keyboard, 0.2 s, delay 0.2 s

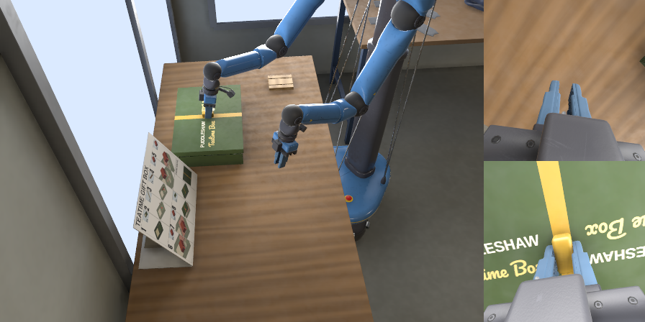R -201 1281 1427, -17 98 -1, -4 0 100, 24. L 90 1255 1105, -18 98 -11, -52 0 86, 16. Base. Camera 1397, -3 75 67, 100 4 0

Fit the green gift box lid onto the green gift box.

R> f6 x24
